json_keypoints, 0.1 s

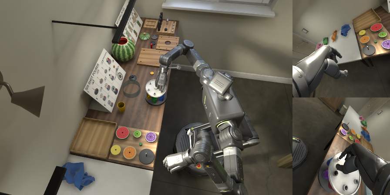R 372 -239 146, 2 2 -100, 40 92 2, 12, tips 15 27 125, 15 64 125, 6 43 74, -10 41 65, -22 40 59. L 432 351 319, 0 0 -100, -100 0 0, 33, tips 15 -13 125, 15 -80 126, 6 -43 74, -10 -41 66, -22 -39 59. Base. Camera 567 596 1314, -5 -55 -83, -99 13 -3
{"right": {"points": [370.2, -241.0, 266.1, 366.0, -253.5, 145.8, 378.6, -224.4, 146.5], "thumb": [15.2, 27.2, 124.7], "index": [15.4, 64.4, 124.9], "middle": [6.2, 43.3, 73.9], "ring": [-9.9, 40.6, 65.5], "little": [-21.5, 39.6, 59.2]}, "left": {"points": [432.0, 351.4, 439.0, 405.8, 351.3, 318.9, 459.2, 351.1, 319.1], "thumb": [14.7, -13.4, 124.6], "index": [15.1, -80.0, 125.9], "middle": [6.0, -43.5, 74.3], "ring": [-10.0, -40.7, 65.7], "little": [-21.7, -39.3, 59.2]}, "base": [0.0, 0.0, 0.000]}

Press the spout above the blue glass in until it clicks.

{"right": {"points": [371.1, -240.5, 267.6, 364.8, -256.3, 147.7, 377.8, -226.3, 147.5], "thumb": [15.2, 26.7, 124.7], "index": [15.4, 67.3, 126.7], "middle": [6.3, 43.4, 73.8], "ring": [-9.9, 40.6, 64.9], "little": [-21.3, 39.6, 58.9]}, "left": {"points": [433.3, 350.0, 439.6, 407.0, 350.2, 319.5, 460.5, 350.0, 319.7], "thumb": [14.5, -13.5, 124.6], "index": [15.2, -79.5, 125.9], "middle": [6.1, -43.5, 74.4], "ring": [-10.0, -40.4, 65.1], "little": [-21.4, -39.4, 59.3]}, "base": [-0.1, -0.1, 0.000]}
